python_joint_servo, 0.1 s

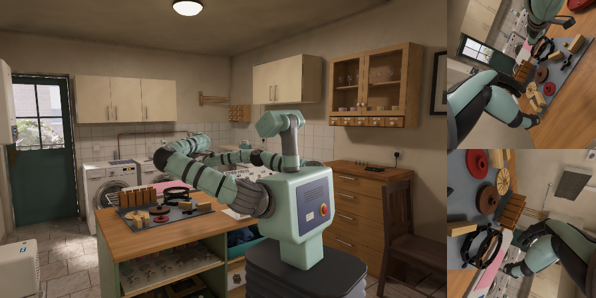R joints 108 21 -113 34 93 -30 -7, 793 -94 1106, 65 -48 -59, 59 81 0, 45, tips 13 10 105, 18 67 106, 3 68 105. L joints 110 59 -76 103 98 -92 80, 554 117 1198, 19 18 -97, -95 28 -14, 45, tips 13 -10 105, 18 -67 106, 3 -68 105. Torso joints 268. Base. Camera -526 870 1474, 73 -68 -12, -68 -73 -1
right.servo_j([1.878, 0.373, -1.968, 0.596, 1.629, -0.530, -0.127])
right.gripper.move(0.045)
right.move_thumb(0.013, 0.010, 0.105)
right.move_index(0.018, 0.067, 0.106)
right.move_middle(0.003, 0.068, 0.105)
left.servo_j([1.926, 1.034, -1.322, 1.802, 1.702, -1.599, 1.391])
left.gripper.move(0.045)
left.move_thumb(0.013, -0.010, 0.105)
left.move_index(0.018, -0.067, 0.106)
left.move_middle(0.003, -0.068, 0.105)
torso.move(0.268)
base.move(0.000, 0.000, 0.000)

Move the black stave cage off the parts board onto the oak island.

right.servo_j([1.875, 0.368, -1.967, 0.587, 1.630, -0.527, -0.133])
right.gripper.move(0.037)
right.move_thumb(0.013, 0.015, 0.104)
right.move_index(0.018, 0.064, 0.105)
right.move_middle(0.003, 0.067, 0.105)
left.servo_j([1.857, 0.970, -1.307, 1.726, 1.534, -1.501, 1.215])
left.gripper.move(0.037)
left.move_thumb(0.013, -0.015, 0.104)
left.move_index(0.018, -0.064, 0.105)
left.move_middle(0.003, -0.067, 0.105)
